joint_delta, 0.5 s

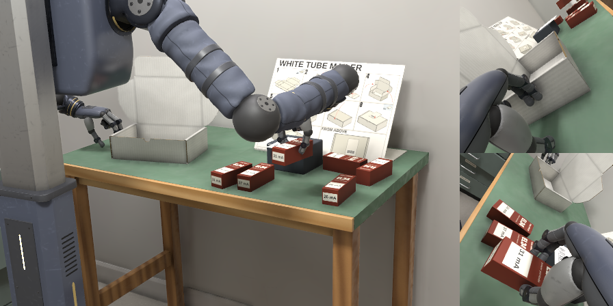R joints -16 47 26 96 96 -93 -82, 350 -422 917, 5 16 -99, 28 95 17, 37, tips 15 19 124, 24 71 125, 7 71 125, -10 40 58, -21 39 53. L joints 15 37 -14 71 105 -77 -93, 481 252 842, 9 -45 -89, -17 87 -46, 52, tips 15 -13 125, 24 -80 125, 6 -80 125, -9 -40 66, -21 -39 60. Torso joints 780. Base. Camera -1080 -984 1355, 85 44 -28, 45 -89 -4

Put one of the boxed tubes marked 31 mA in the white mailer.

R578481379609466535617485t501512498i499494499m500495499r499502498l500501498 L500500500501500500500499t500500500i500500500m500500500r500500500l500500500 B500500500
